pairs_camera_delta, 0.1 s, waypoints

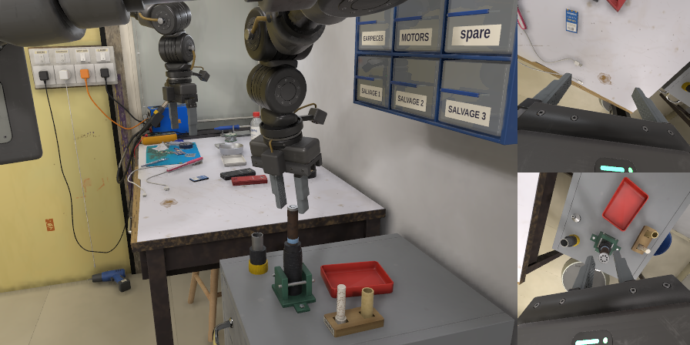R 58 53 758, 15 88 44, 80 15 -58, 34. L -206 -123 1186, 3 96 29, 55 23 -80, 110. Base. Camera 460, -3 -96 -29

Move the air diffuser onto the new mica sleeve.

R: position x=+0 y=+0 z=-1 grip=-4 | L: position x=+0 y=+0 z=+0 | base forward=+0 left=+0 turn_left=+0.0
